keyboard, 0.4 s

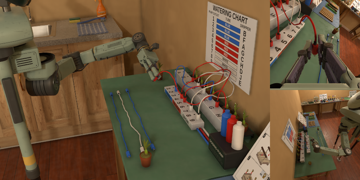R 61 559 1294, 26 39 -88, -77 -47 -44, 13. Base. Camera 720, -3 44 90, 100 6 0

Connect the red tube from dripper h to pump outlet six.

> d29 r45 s47 k11 q12 l3 x13
